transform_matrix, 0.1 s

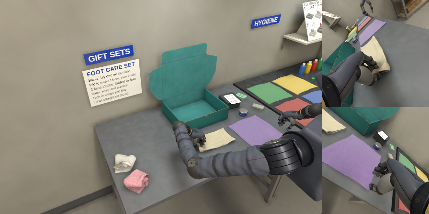R 420 -309 883, 5 6 -100, 99 10 6, 29, tips 15 25 124, 21 69 125, 4 69 125, -12 70 121, -28 71 109. L 562 199 817, 1 -13 -99, 2 99 -13, 14, tips 15 -34 123, 21 -62 124, 4 -65 124, -13 -62 122, -28 -63 109. Base. Camera -255 775 1809, 75 -31 -58, -41 -91 -3
right matrix: -0.105 0.993 0.053 0.420 0.993 0.102 0.056 -0.309 0.050 0.058 -0.997 0.883; gripper: 0.029; thumb: 0.015 0.025 0.124; index: 0.021 0.069 0.125; middle: 0.004 0.069 0.125; ring: -0.012 0.070 0.121; little: -0.028 0.071 0.109
left matrix: -1.000 0.019 0.009 0.562 0.017 0.992 -0.129 0.199 -0.011 -0.129 -0.992 0.817; gripper: 0.014; thumb: 0.015 -0.034 0.123; index: 0.021 -0.062 0.124; middle: 0.004 -0.065 0.124; ring: -0.013 -0.062 0.122; little: -0.028 -0.063 0.109
base: 0.000 0.000 0.000

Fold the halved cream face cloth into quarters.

right matrix: -0.105 0.993 0.052 0.420 0.993 0.102 0.056 -0.309 0.050 0.057 -0.997 0.883; thumb: 0.015 0.024 0.124; little: -0.028 0.072 0.109
left matrix: -1.000 0.019 0.006 0.562 0.018 0.992 -0.123 0.200 -0.008 -0.123 -0.992 0.813; gripper: 0.021; thumb: 0.015 -0.029 0.124; index: 0.021 -0.065 0.125; middle: 0.004 -0.065 0.125; ring: -0.013 -0.064 0.122; little: -0.028 -0.066 0.109
